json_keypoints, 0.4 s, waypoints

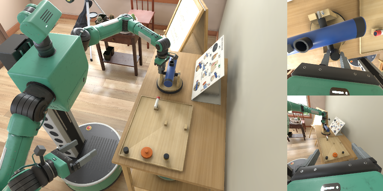R 369 -372 407, 45 84 -30, 87 -34 35, 110. L 536 390 142, 0 0 -100, -42 -91 1, 32. Base. Camera 690 -663 1100, -18 63 -75, 97 23 -4
{"right": {"points": [315.4, -472.8, 442.8, 312.5, -349.9, 383.6, 425.9, -393.8, 429.8]}, "left": {"points": [536.0, 390.3, 262.1, 524.6, 366.1, 142.2, 546.7, 413.4, 142.0]}, "base": [0.0, 0.0, 0.000]}

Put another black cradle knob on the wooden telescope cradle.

{"right": {"points": [315.2, -472.9, 442.7, 312.4, -349.9, 383.6, 425.7, -393.8, 429.8]}, "left": {"points": [536.0, 390.0, 269.4, 521.2, 358.6, 149.6, 550.1, 420.2, 149.2]}, "base": [0.0, 0.2, 0.000]}
